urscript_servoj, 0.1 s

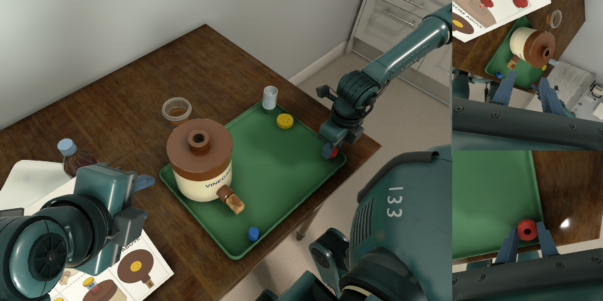R joints 97 54 -115 134 -101 73 -99, 308 -190 37, -1 -1 -100, 0 -100 1, 31. L joints 124 91 -94 125 122 -76 -110, 359 272 303, 34 -55 -76, 38 -66 65, 40. Torso joints 298. Base. Camera 123 305 707, 44 -36 -82, -65 -76 -2
servoj([1.6848, 0.9377, -2.0154, 2.3442, -1.7685, 1.2803, -1.7229]) # right
rq_move(183) # right
servoj([2.1602, 1.5838, -1.6359, 2.1790, 2.1214, -1.3338, -1.9232]) # left
rq_move(161) # left
set_torso([0.298])
set_base([0.000, 0.000, 0.0000])

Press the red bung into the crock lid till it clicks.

servoj([1.7375, 0.9137, -1.9592, 2.3416, -1.6727, 1.3252, -1.7232]) # right
rq_move(255) # right
servoj([2.1595, 1.5844, -1.6366, 2.1781, 2.1214, -1.3335, -1.9248]) # left
